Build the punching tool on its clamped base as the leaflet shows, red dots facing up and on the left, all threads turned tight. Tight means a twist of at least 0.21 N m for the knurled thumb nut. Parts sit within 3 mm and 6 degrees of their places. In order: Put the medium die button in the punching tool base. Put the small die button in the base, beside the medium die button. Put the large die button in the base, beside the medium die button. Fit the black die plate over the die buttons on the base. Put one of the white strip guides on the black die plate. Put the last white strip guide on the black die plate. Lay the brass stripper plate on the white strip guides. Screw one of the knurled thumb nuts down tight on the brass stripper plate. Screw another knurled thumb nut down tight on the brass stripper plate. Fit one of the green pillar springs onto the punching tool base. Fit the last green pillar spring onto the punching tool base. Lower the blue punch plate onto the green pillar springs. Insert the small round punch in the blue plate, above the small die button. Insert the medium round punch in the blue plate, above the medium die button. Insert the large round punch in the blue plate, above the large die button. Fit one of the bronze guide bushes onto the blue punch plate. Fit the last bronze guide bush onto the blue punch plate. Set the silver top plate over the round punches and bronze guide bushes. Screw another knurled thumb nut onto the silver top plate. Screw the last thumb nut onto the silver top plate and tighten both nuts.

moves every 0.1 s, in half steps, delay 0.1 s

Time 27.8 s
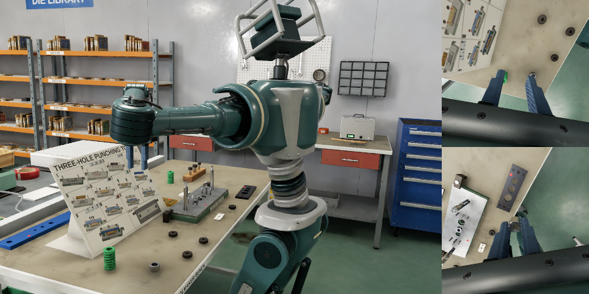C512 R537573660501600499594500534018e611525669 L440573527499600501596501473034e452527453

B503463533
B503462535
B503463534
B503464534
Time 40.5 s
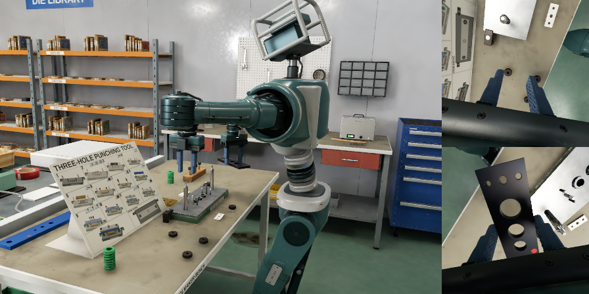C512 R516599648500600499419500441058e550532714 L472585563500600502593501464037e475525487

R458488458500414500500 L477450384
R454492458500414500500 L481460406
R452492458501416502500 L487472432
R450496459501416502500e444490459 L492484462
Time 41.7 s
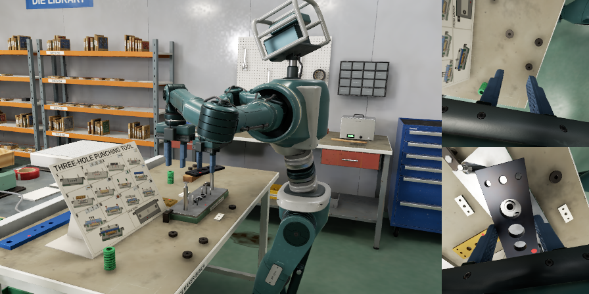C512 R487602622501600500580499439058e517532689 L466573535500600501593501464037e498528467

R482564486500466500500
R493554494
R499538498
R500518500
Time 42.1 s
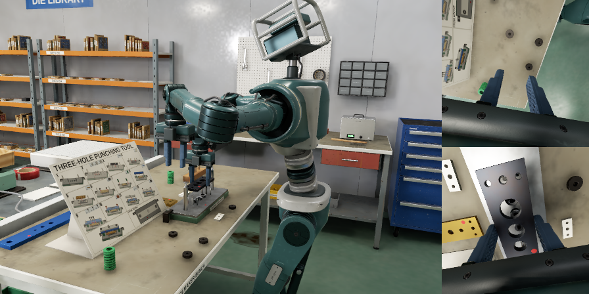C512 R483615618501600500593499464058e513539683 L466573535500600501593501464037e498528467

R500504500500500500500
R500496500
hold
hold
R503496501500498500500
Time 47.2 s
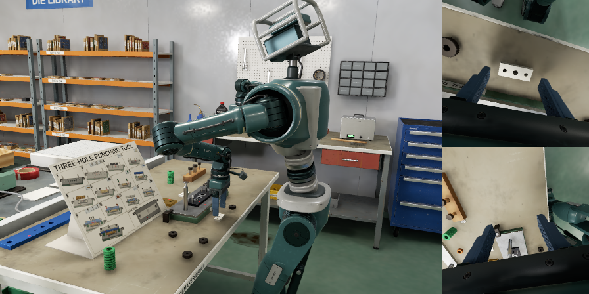C512 R527573688500600499594499466068e596528717 L501631588500600500469500405077e462551529

L500526500
L500514500
hold
hold
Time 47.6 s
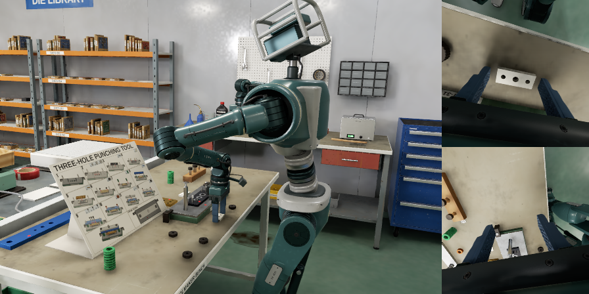C512 R527573688500600499594499466068e596528717 L501636588500600500469500405077e462554529

L500500500500500500460
L500500500500500500460
L500500500500500500460
L500500500500500500460
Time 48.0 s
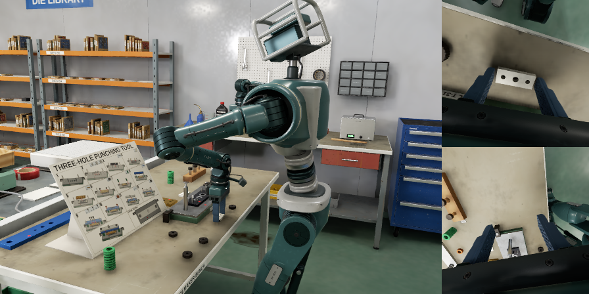C512 R527573688500600499594499466068e596528717 L501636588500600500469500405060e462554529

L500500500500500500460
L500500500500500500490
L500498500500500500490
L501486502500500500490
L497472503500496500500
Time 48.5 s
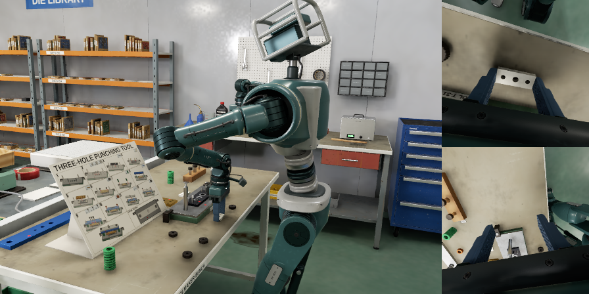C512 R527573688500600499594499466068e596528717 L501636588500600500469500405057e462554529

L489452506500484500500
L480438510500470500500
L468438518500448500500
L460446524500432500500
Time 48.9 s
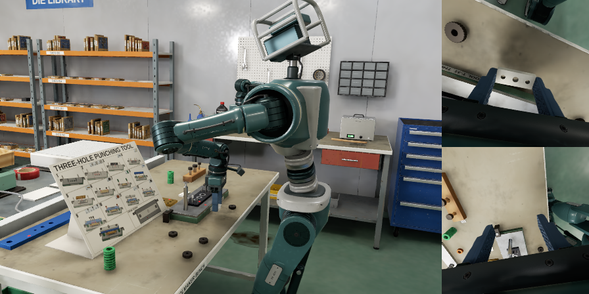C512 R527573688500600499594499466068e596528717 L498625589500600500484500401057e461549528

L454458526500422500500
L453468529500420500500
L451476529500418500500e498490507
L451480529500418500500e498494507
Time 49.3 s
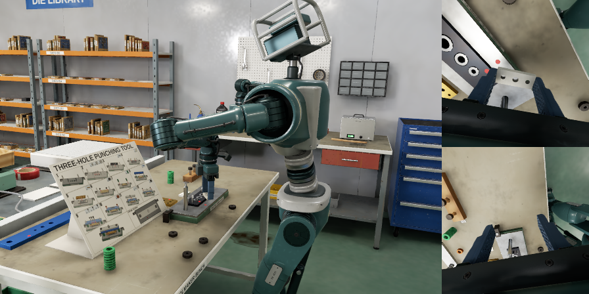C512 R527573688500600499594499466068e596528717 L489617595501600500540500408057e461547526

L451484529501420502500e499498509
L453490529501420502500
L460498524501430502500
L468508518500446500500
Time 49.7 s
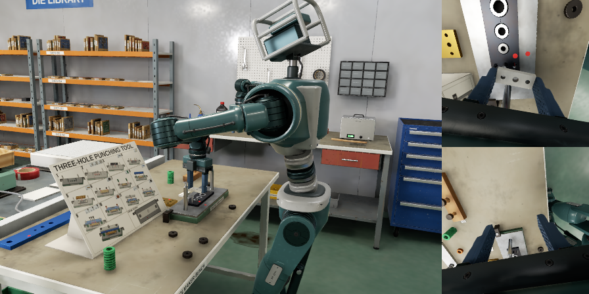C512 R527573688500600499594499466068e596528717 L479614601500600501583500445057e461546528

L481516512500466500500
L491522505500484500500
L498516501
hold
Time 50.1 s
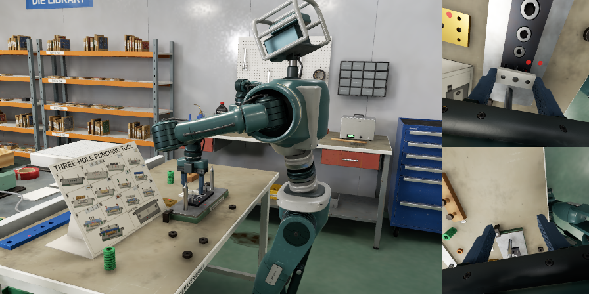C512 R527573688500600499594499466068e596528717 L476617603500600500593500464057e461549530

hold
L500504500
L500508500
L500512500
L501512502
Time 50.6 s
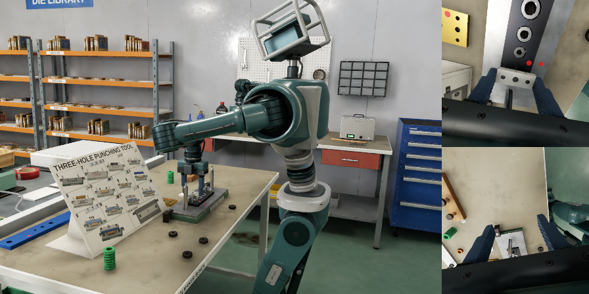C512 R527573688500600499594499466068e596528717 L475618603500600500593500464057e461549530

hold
L500502500
hold
hold
L500516500
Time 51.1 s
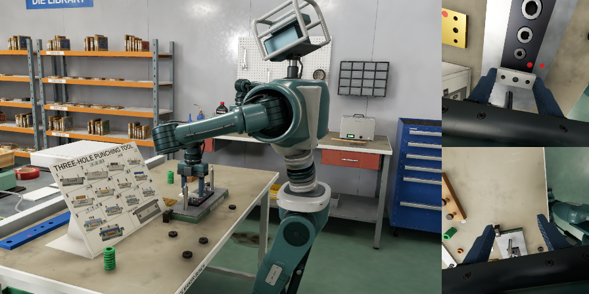C512 R527573688500600499594499466068e596528717 L475620603500600500593500464057e461550530

L500530500
L502532499
L500524500
L500514500
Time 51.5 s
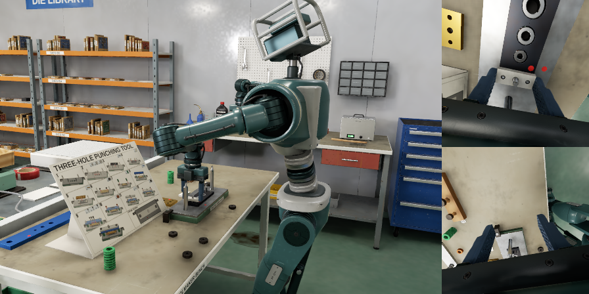C512 R527573688500600499594499466068e596528717 L475624603500600500593500464057e462553531

hold
hold
R485512493500490500510 L500502500500500500510
R468526482500480500500
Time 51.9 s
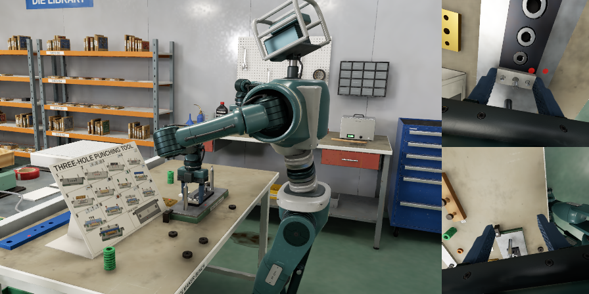C512 R527573688500600499594499466068e596528717 L475626603500600500593500464057e462553531

R447544469500466500500
R434554461501458502500 L500496500
R425562456501452502500 L500476500
R420566453500450500500 L499450496
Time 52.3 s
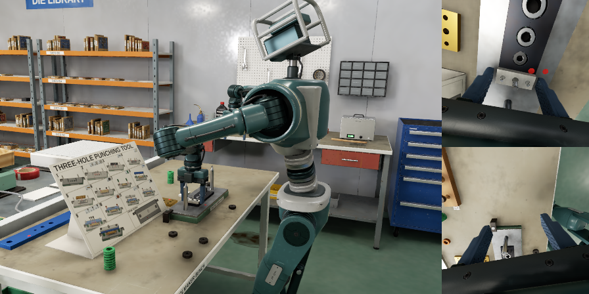C512 R518581682500600499599500487078e583526719 L476626603500600500593500464067e462553531

R420566453500448500500 L495422482
R420566453501448502500e390508480 L492404462
R422566453501448502500e396512473 L491402437
R419566451499448503500e400520468 L489408414500500500500
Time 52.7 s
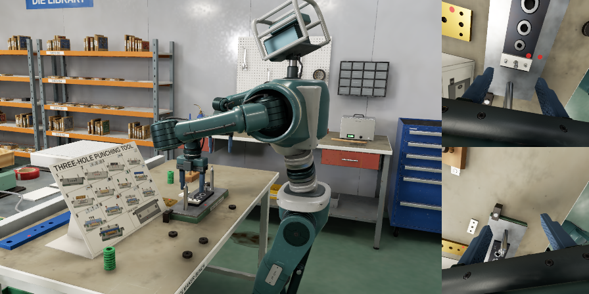C512 R501595673501600500597499524078e560527717 L475611599500600501593500464067e461546526

R420564453499448503500 L486422401
R420566453501448502500 L484428391
R420566453501448502500 L484438386
R420566453501448502500 L483440382
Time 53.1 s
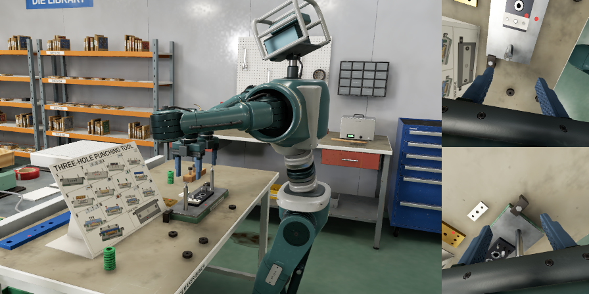C512 R485609663501600500582500558078e539532709 L472594580500600501593501464067e465536504

R423564455500450500500 L485444382
R431564460500456500500 L485446382
R447558469499466503500 L484448384
R468546482499478503500 L485452394
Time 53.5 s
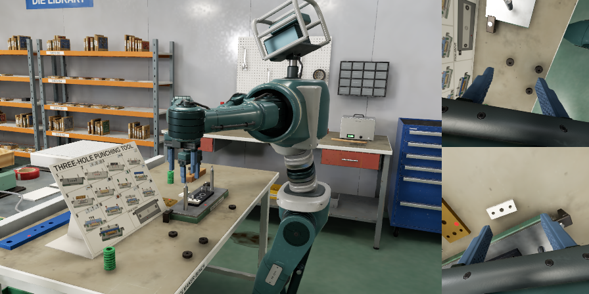C512 R469623653501600500556499583078e523540696 L469582555500600502593501464067e481531480

R483526494 L489462414
R493510498 L491472437
L494486466498498501500
hold
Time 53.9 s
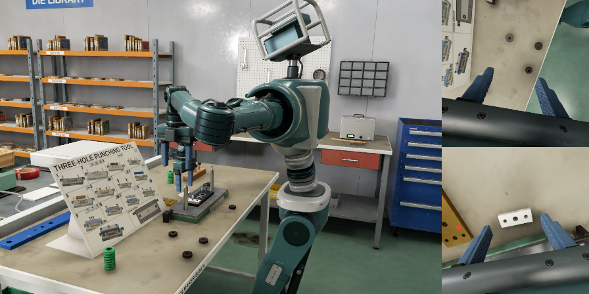C512 R465629650500600499548500588078e520545691 L467573537500600502593501464067e497529468

R501500502 L499500498
L500500500
R500502500
R500516500
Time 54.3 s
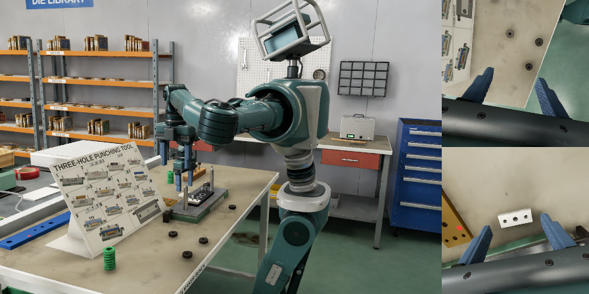C512 R465629651500600499548501588078e520545691 L466573535499600501593501464067e498529467

R500532500
R500536500
R500528500
R500514500
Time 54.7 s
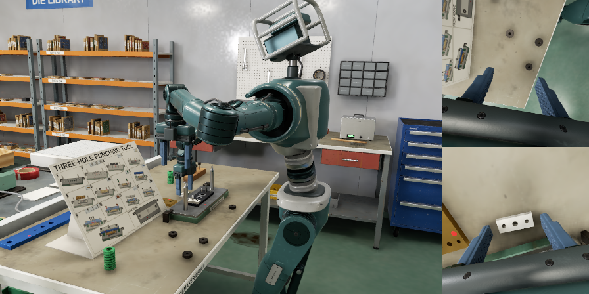C512 R465635651500600499548500588078e520547690 L466573535499600501593501464067e498529467

hold
hold
R500500500500500500460
R500500500500500500460
R500500500500500500460
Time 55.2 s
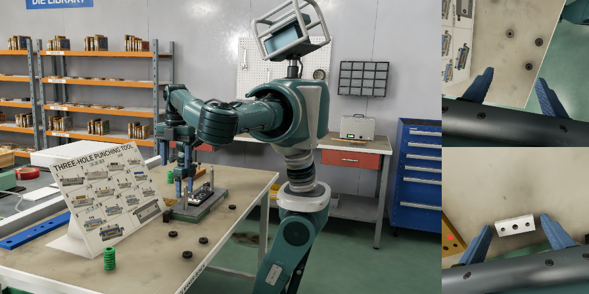C512 R465636651500600499548501588077e520549689 L466573535499600501593501464067e498529467

R500500500500500500460
R500500500500500500460
R500500500500500500490
R500498500500500500490
R500486500500500500490
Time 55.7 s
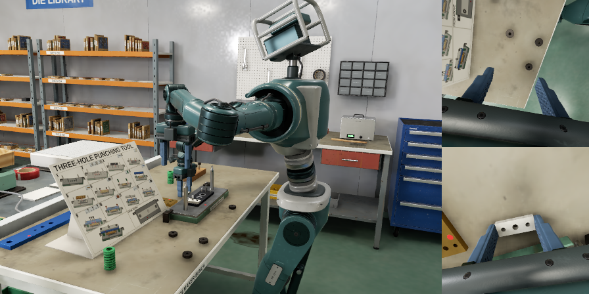C512 R465636651500600499548501588057e520549689 L466573535499600501593501464067e498529467

R500468500
R503440497500504500500
R506420493500512500500
R519414488500534500500e508448521
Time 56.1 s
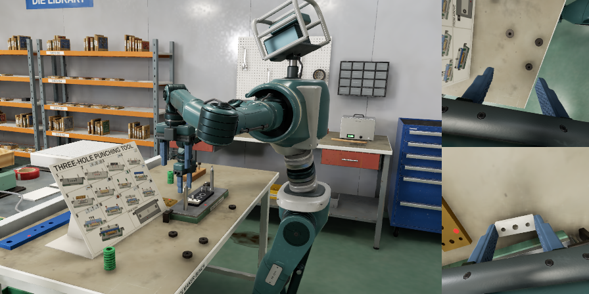C512 R465630650500600499549501587057e520545691 L466573535499600501593501464067e498529467

R533424479500554500500
R541444472499570498500
R545462468499580498500
R549480466499584498500
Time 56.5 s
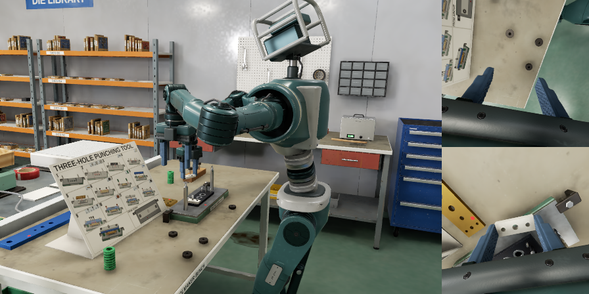C512 R471614646499600499576501565057e523536696 L466573535499600501593501464067e498530467

R550488464500586500500
R551496466500586500500
R549504466500584500500
R544514470499576498500e499510498
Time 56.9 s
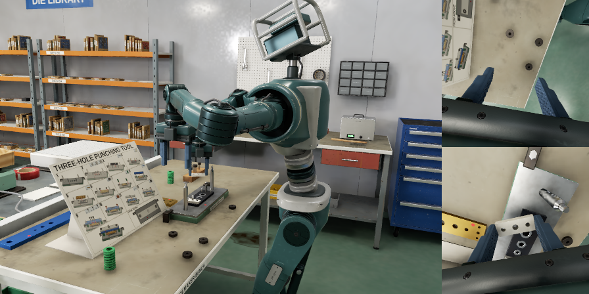C512 R481611639500600500600500510057e524535697 L466573535499600501593501464067e498530467

R535524474499560498500e496512495
R521532483500536500500
R511534494500516500500
R502520499500506500500
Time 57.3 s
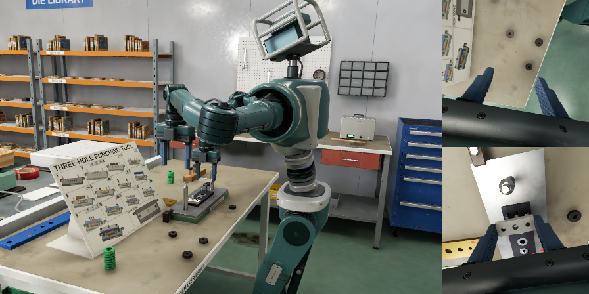C512 R489615634500600500594500467057e524538696 L466573535499600501593501464067e498529467

hold
hold
hold
R500504500
R500508500
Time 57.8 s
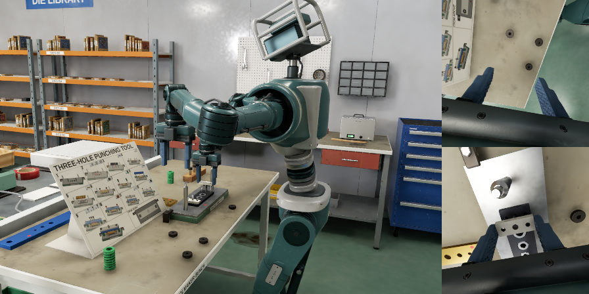C512 R489618634500600500593500464057e524539696 L466573535499600501593501464067e498529467

R500510500
R500510500
R500508500
hold
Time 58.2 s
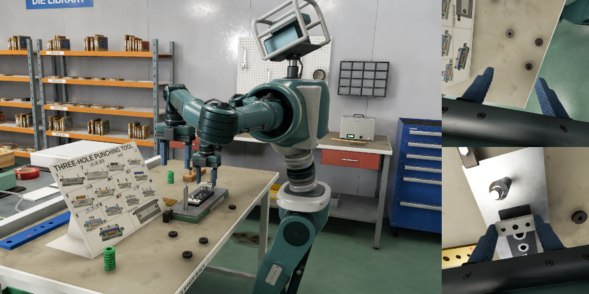C512 R489620634500600500593500464057e523540696 L466573535499600501593501464067e498529467

hold
hold
R500516500
R500530500
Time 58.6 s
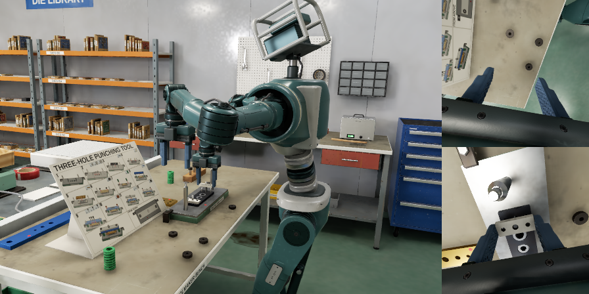C512 R489620634500600500593500464057e523541696 L466573535499600501593501464067e498529467

R500532500
R500524500
R500514500
hold
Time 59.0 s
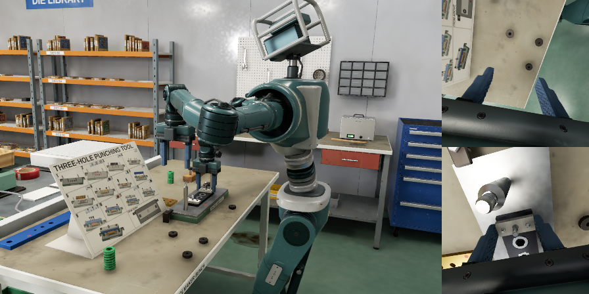C512 R489626634500600500593500464057e523544695 L466573535499600501593501464067e498529467

hold
R501502502500500500510 L493500520500490500510
L485502544500480500500
L476502571500468500500e430492552
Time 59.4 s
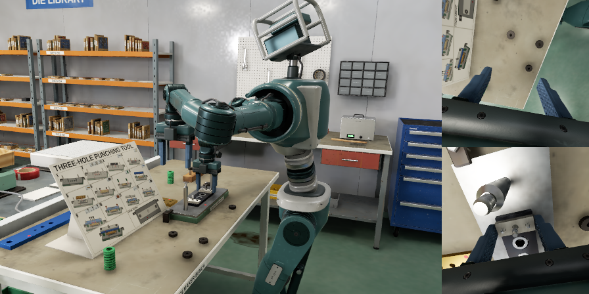C512 R489626634500600500593500464064e523544695 L465573538499600501595501469077e496529468

R500496500 L471502588500458500500e419486567
R500476500 L468502600500452500500
R501452504 L466504607500450500500
R510424515 L465504610501450502500
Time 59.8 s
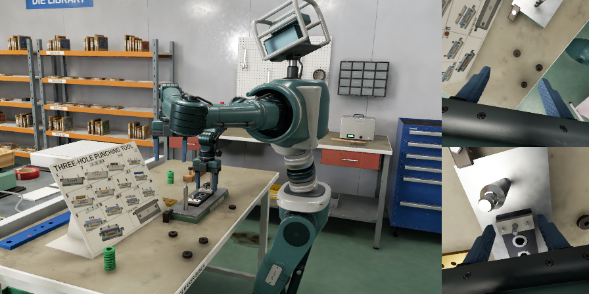C512 R489623634500600500593500464067e523544695 L459573557500600500600500499077e480527482

R522406530 L465502610501450502500
R536404550 L466502607501450502500
R549410567 L466504607500450500500
R557418581e599452563 L466506607500448500500
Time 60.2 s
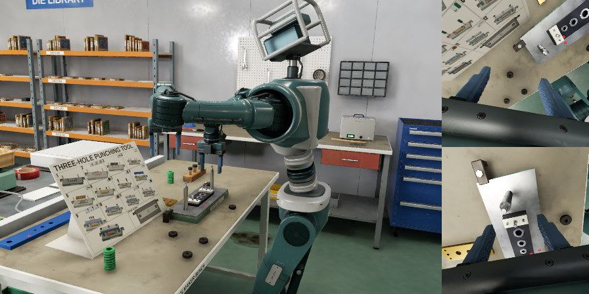C512 R495605642500600500593500465067e530534703 L452574580500600500594500534077e466526503

R561428588e612458558 L464506608503448501500
R565436591e624470551 L464510608503450501500
R567440592e633484541 L466514607501450502500
R568444594e640492530 L465522605501450502500
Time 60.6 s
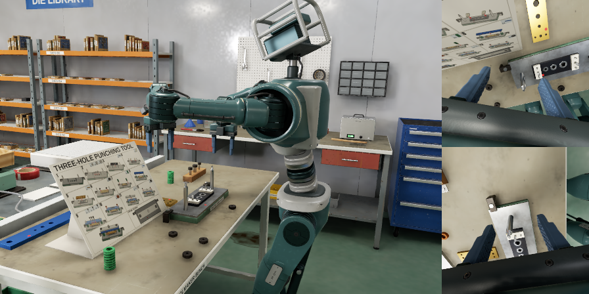C512 R507590660499600500594500465067e553525715 L445575602501600500575499566077e459526526

R568446594499498498500e639500516 L464530603501452502500
R565448591e630510504 L468544596501454502500
R561450586 L473556585503460501500
R550460571 L480574559503472501500
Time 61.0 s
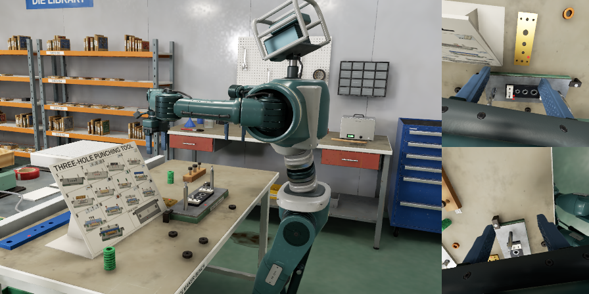C512 R521578679499600499594500465067e582525719 L438583624501600500548499588077e460529549

R536472550 L486588531501484502500
R518484525 L492608512
R506494511 L496624501
L499630498
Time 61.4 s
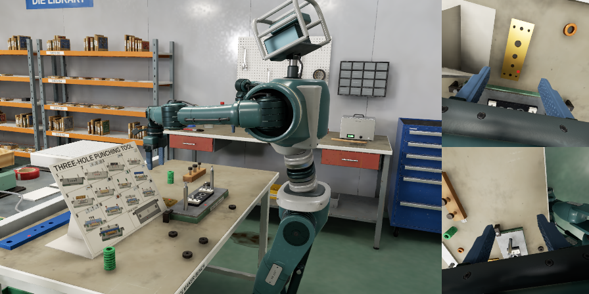C512 R527573688500600499594500466067e596528717 L436602630501600500539500592077e464538560

L501624497
L500598500
L500570500
L500538500
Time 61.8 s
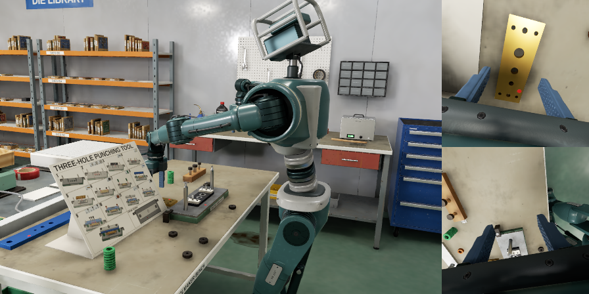C512 R527573688500600499594500465067e596528717 L436626630500600500539499592077e467550564

hold
hold
hold
hold
L499516498
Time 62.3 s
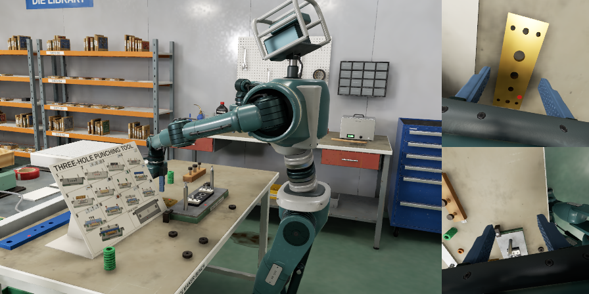C512 R527573688500600500594500465067e596528717 L436629630500600501539499592077e469553565

L499532498
L499534498
L500524500
L500514500
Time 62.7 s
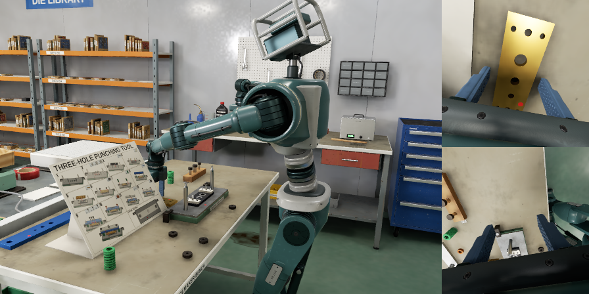C512 R527573688500600500594500465067e596528717 L436634630500600501539499592077e470555567

hold
hold
hold
L500500500500500500460
L500500500500500500460
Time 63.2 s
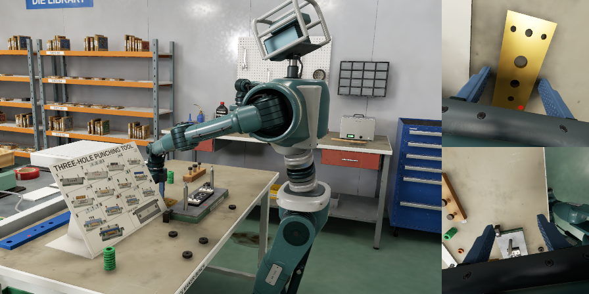C512 R527573688500600500594500465067e596528717 L436636630500600501539499592077e471556567

L500500500500500500460
L500500500500500500460
L499500498500500500460
L499500498500500500490
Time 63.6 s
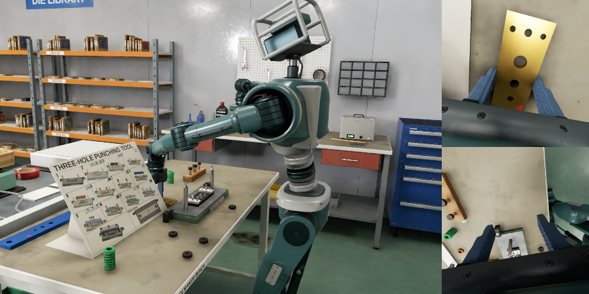C512 R527573688500600499594500465067e596528717 L436636630500600501539499592058e471556567

L500494500500500500490
L502482499500502500490
L507462497500508500500
L518438495500518500500
L536428493502534499500
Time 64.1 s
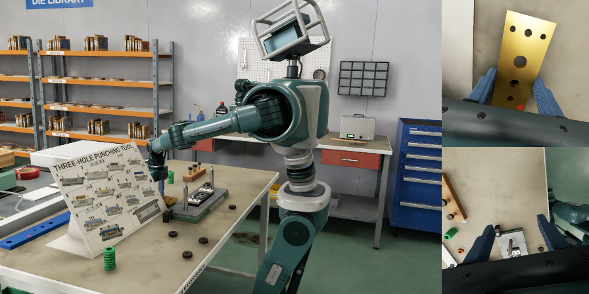C512 R527573688500600499594500465067e596528717 L437631629500600500542500591058e469555565

L553428488502550499500
L565440486500562500500
L571452484500568500500
L573464485499570498500
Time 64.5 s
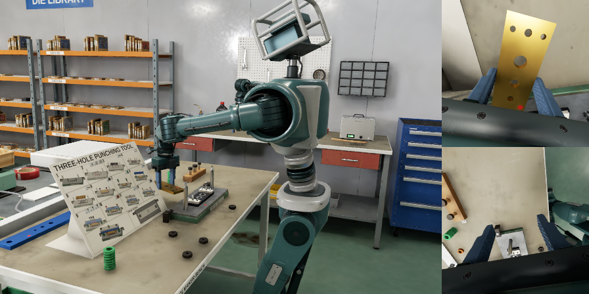C512 R527573688500600499594500465067e596528717 L448619627500600501573500568058e463547555

L573468483499570498500
L573472485500570500500
L573476485500570500500
L575482484500570500500
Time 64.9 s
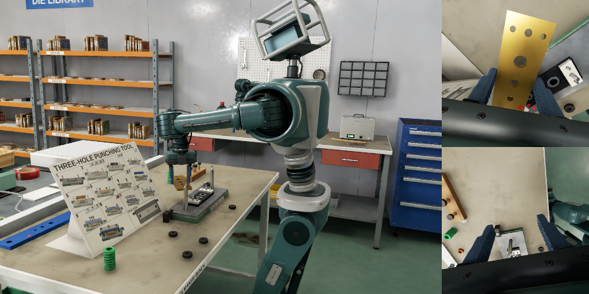C512 R527573688500600499594500465067e596528717 L463613623500600501597500524058e461544549

L575486482500570500500
L567496485500564500500
L553506488500552500500
L538518492499536498500
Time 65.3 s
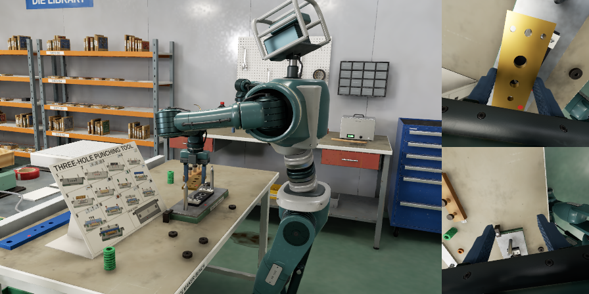C512 R527573688500600499594500465067e596528717 L478612620500600501597501476058e461542548

L520524497499518498500
L506518500e502508506
L502506499e500496506
L500496500500500500500
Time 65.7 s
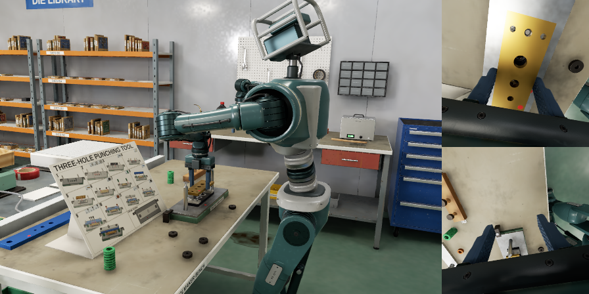C512 R527573688500600499594500465067e596528717 L482617619500600500593500464058e461544548

hold
L500496500
hold
L502496499501500502500
L502498499
L502500499
